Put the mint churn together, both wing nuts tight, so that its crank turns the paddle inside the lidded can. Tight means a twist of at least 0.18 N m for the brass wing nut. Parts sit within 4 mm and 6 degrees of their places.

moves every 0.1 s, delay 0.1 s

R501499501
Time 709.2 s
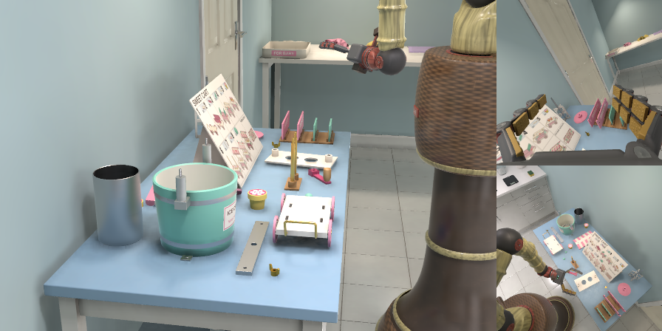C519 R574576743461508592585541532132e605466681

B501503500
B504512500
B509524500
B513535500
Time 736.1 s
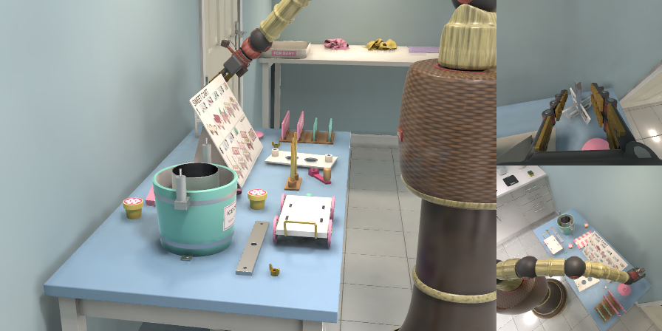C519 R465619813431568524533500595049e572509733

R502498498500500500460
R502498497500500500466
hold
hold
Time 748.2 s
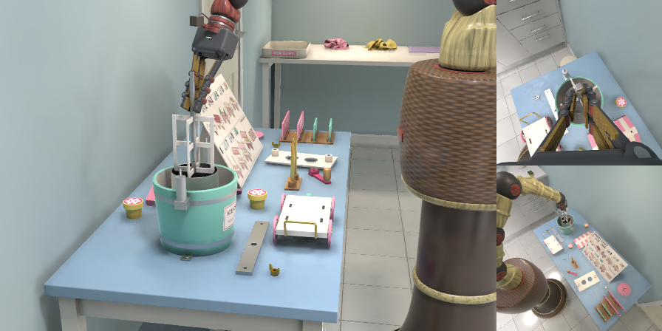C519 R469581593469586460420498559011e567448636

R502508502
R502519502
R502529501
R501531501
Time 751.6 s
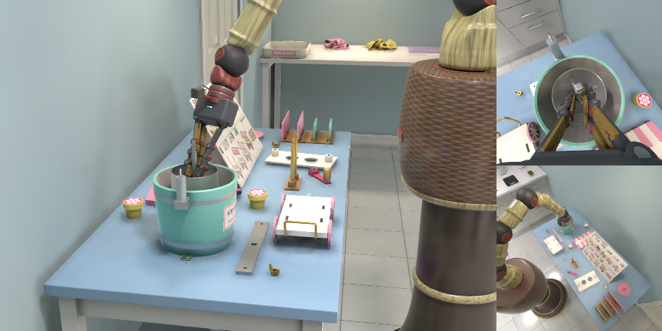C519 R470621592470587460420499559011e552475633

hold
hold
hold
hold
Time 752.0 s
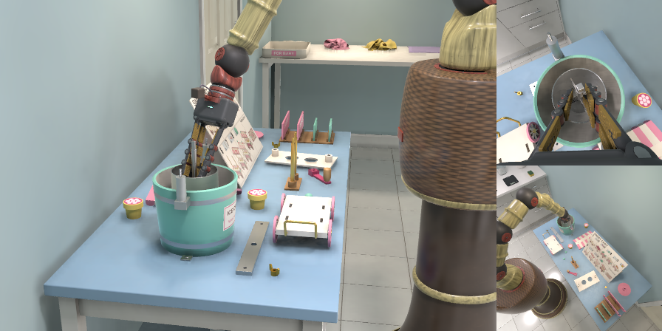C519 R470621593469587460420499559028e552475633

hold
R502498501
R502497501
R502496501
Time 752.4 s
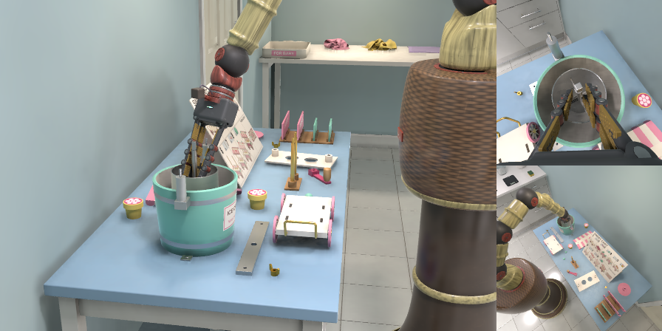C519 R470621592469587460420499559028e552475633

R502495501
R502494501
R501493501
R501491501
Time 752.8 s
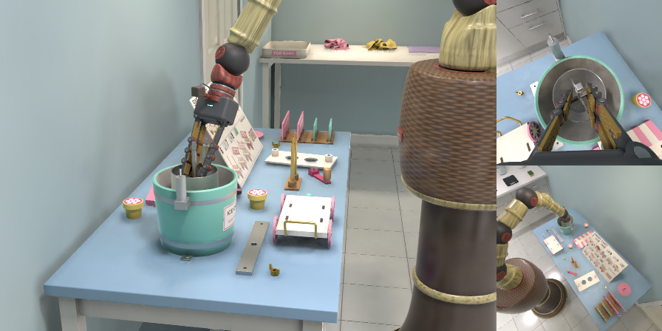C519 R470620593469587460420499559029e552474633

R501492501
hold
hold
hold
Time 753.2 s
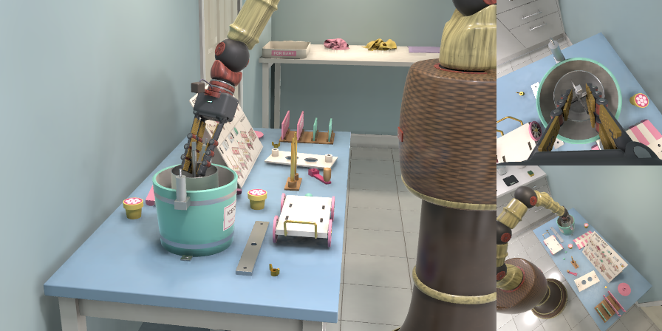C519 R470618593469587460420499559029e553473633

R504484504500500500524
R506469507
R508453510
R510450511
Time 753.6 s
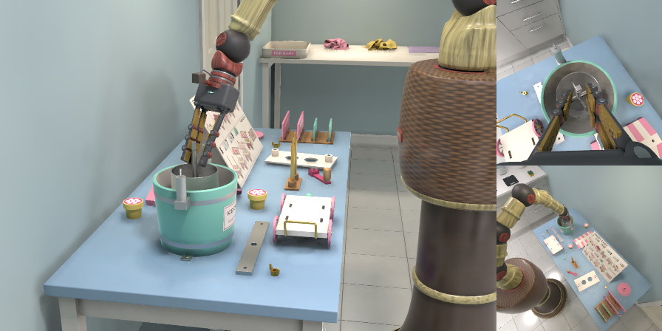C519 R471610594469587460420499560031e555468634

R509456513500501500500
R508469517
R509483531500504499500
R510491545499506500500
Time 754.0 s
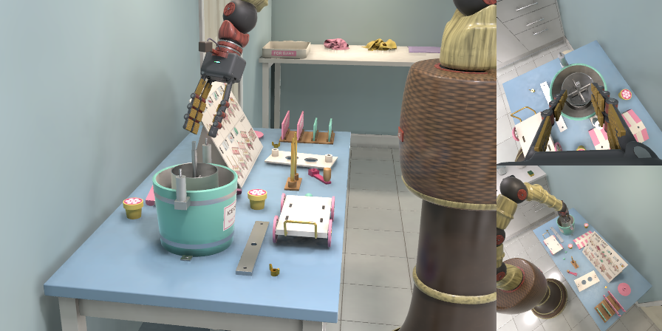C519 R474595600468586461421498561053e563455638

R512498554499508500500
R512501557499509500500
R512504556499510501500
R512506555499511501500
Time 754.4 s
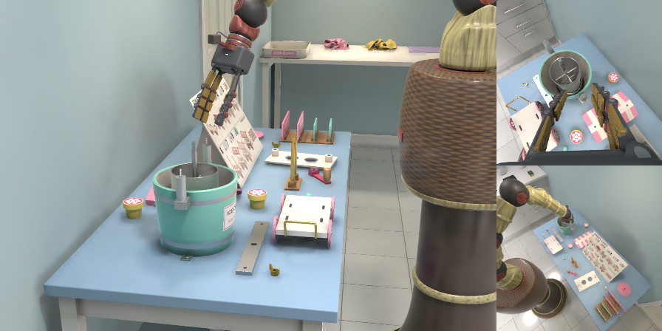C519 R478594622464586464428499570053e567450648

R512507555500511501500
R511507556500511501500
R511508557500511501500e501505527
R511507557499511501500e500505527
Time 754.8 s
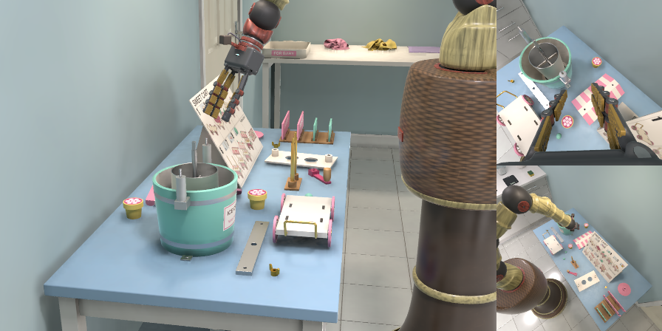C519 R483598645457585469440499580053e571451659

R511506557500511501500
R511506556500511501500
R511504556500512501500
R512504556500512501500
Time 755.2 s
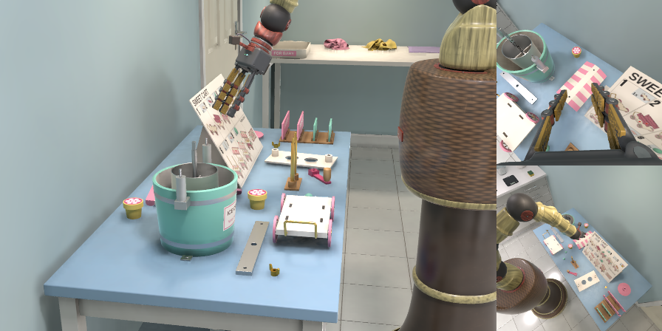C519 R487601668451584475453499588053e573452670

R511502556500512501500
R511502556500512501500
R511502556500512501500
R511501556500512501500
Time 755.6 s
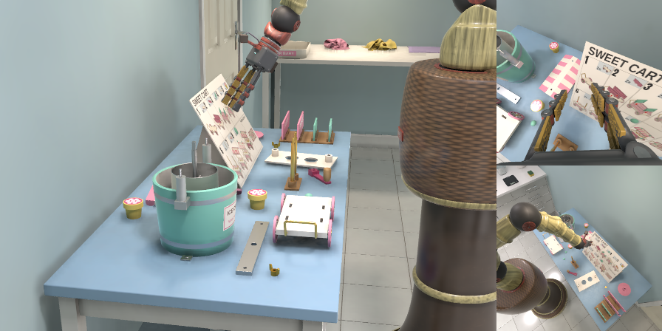C519 R492603691447583483469500595053e577454681

R511500556500512501500
R512501556501512501500
R512501556501511502500
R511501555501511502500
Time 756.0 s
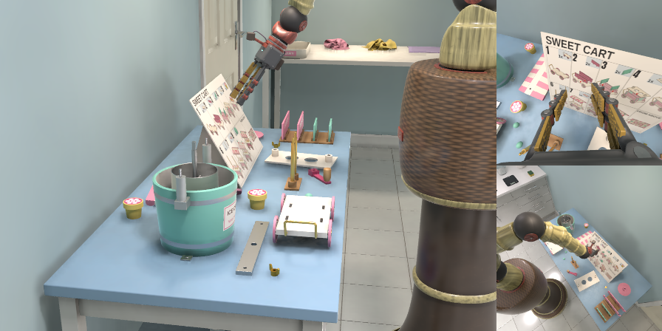C519 R497604715443582492485500599053e581456691

R511502555500511501500
R511505554500511501500
R511507554501511501500
R511509554501511501500
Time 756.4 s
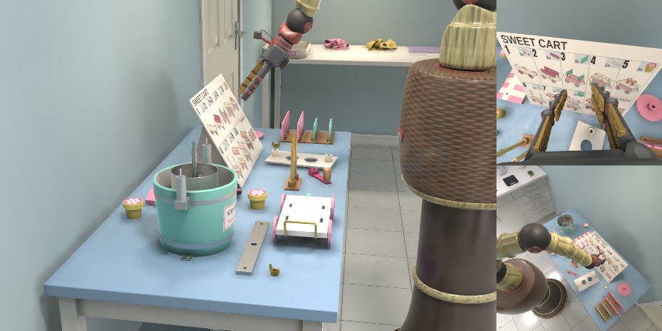C519 R501606738441581500500501600053e585459702

R511510553501511502500
R511513553501510502500
R511515552501510501500
R510515552501510501500
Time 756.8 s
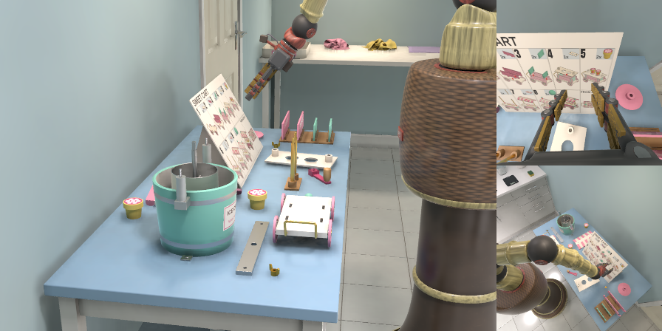C519 R506611760440579509515500599053e587467712

R510517551501509501500
R510518551501509502500
R510520551501509502500
R509521550501509501500
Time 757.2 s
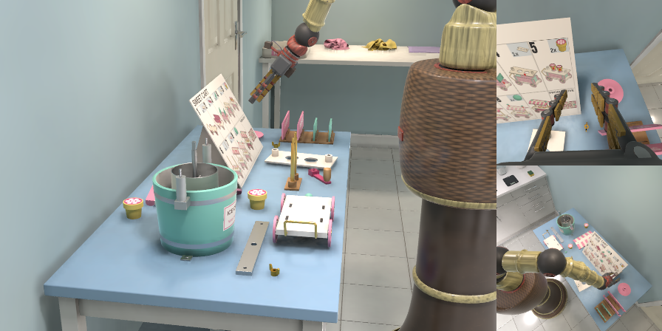C519 R510620782440578516527501596053e589477723

R508522550502508501500
R506524547502507501500
R504525539501505500500
R500523531501504500500
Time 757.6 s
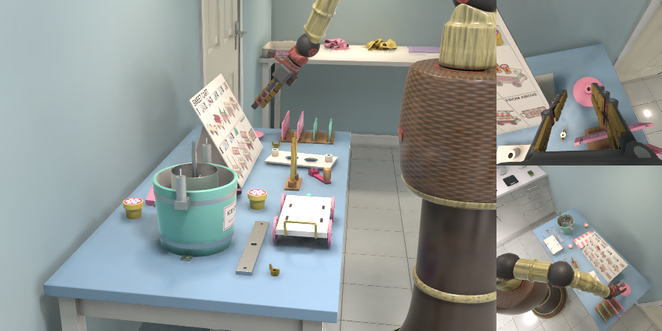C519 R513630803441578523537500593053e590490733

R497520519
R495515507
R496507500
hold
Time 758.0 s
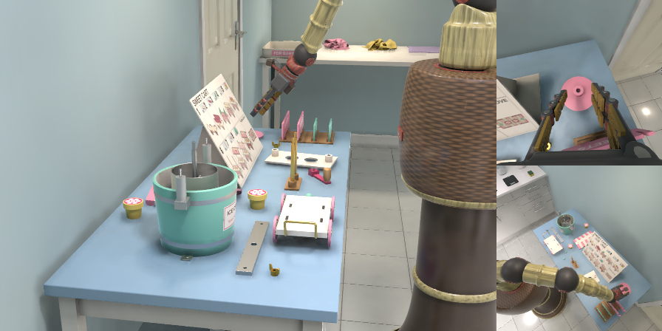C519 R511639810442578525539500592053e589501739

hold
hold
hold
hold
hold
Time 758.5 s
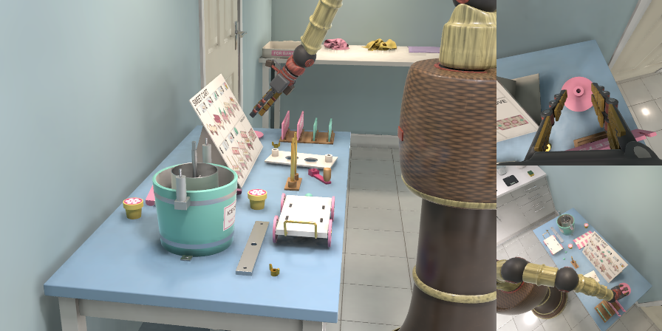C519 R511639810442577525539500592053e589502738

R500497497
R501497496
hold
hold
R501498499
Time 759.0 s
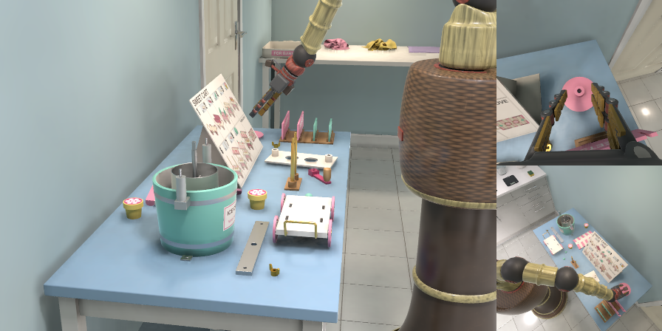C519 R511639809442577525539500592053e588502738

R499502499
R494512500
R490521501
R488526502
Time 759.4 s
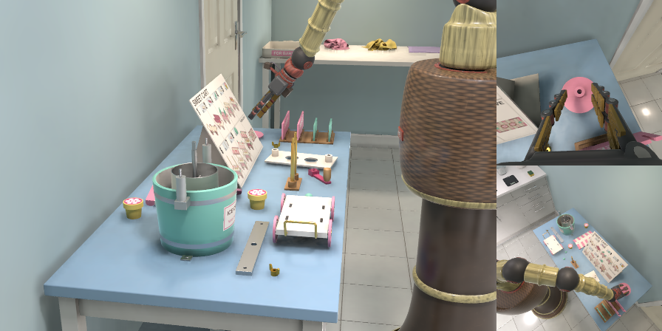C519 R509642810442578525539500592053e588504738

R489525503
R491521503
R494514502
R496508500
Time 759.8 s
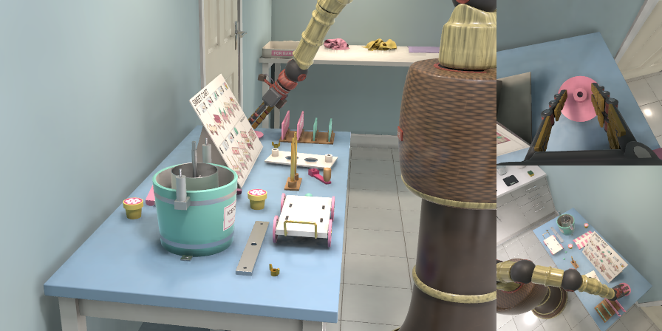C519 R504653812442578525539500592053e584517740

R498504499
hold
hold
hold
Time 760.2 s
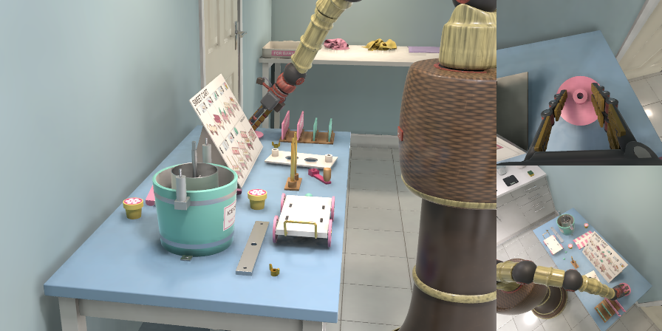C519 R503655812442577525539500592053e584521740

hold
hold
R502498498
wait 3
R502497498500500501460
R502497498500500501460
R502497499500500500460
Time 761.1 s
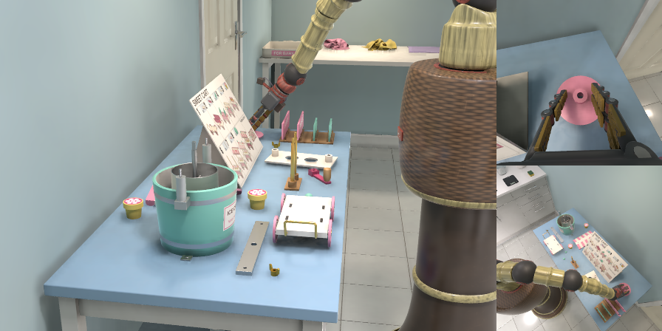C519 R504655812442577525539500592053e584521740

R501497499
hold
R501499497500500500460
R501498498500500500460
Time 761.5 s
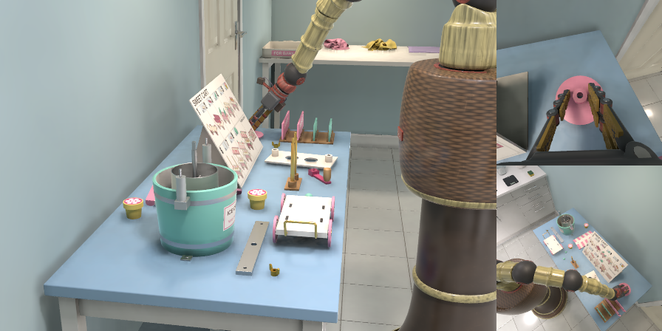C519 R503655812442577525539500592036e584521740

hold
hold
hold
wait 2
R502482498
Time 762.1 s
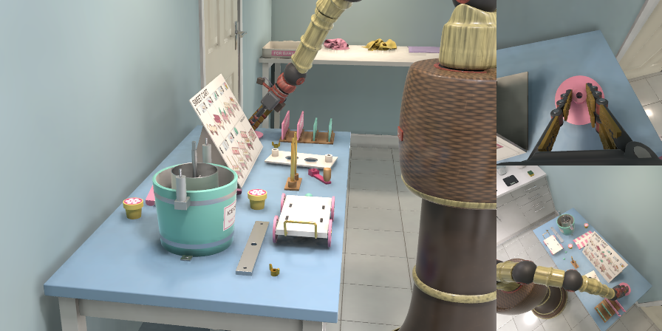C519 R503655812442578525539500592029e584521740

R502466498
R501448498
R501442495
R500438494500499500500
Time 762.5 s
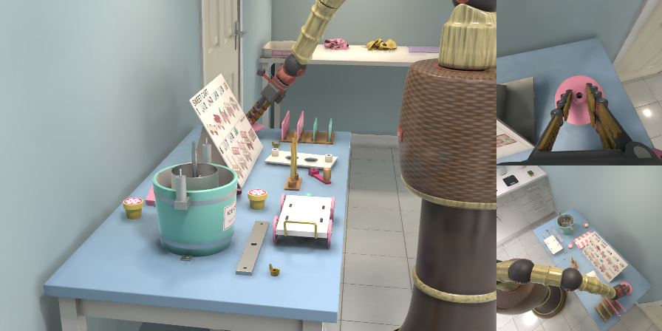C519 R504645812442577525540500592029e584510739

R500439492
R500439490500498500500
R499439487
R499440484499498500500
